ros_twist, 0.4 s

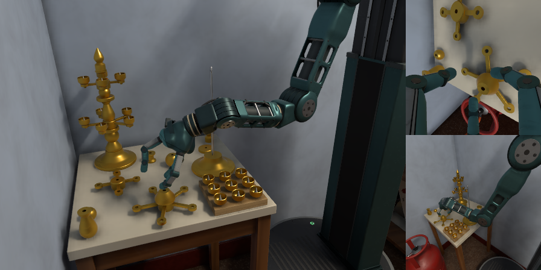R 638 72 812, 52 -2 -86, -80 35 -49, 67, tips 0 -42 152, 36 21 153, -36 21 153. Base. Camera 717 812 1252, -24 -88 -41, -96 28 -3

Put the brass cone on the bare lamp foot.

twist: {linear: {x: -0.003, y: -0.002, z: -0.003}, angular: {x: 0.00, y: -0.04, z: 0.02}}
gripper: {position: 0.069}
thumb: {thumb_x: 0.000, thumb_y: -0.014, thumb_z: 0.001}
index: {index_x: -0.011, index_y: -0.006, index_z: 0.000}
middle: {middle_x: -0.014, middle_y: 0.007, middle_z: 0.000}
cmd_vel: {linear: {x: 0.000, y: 0.000}, angular: {z: 0.000}}
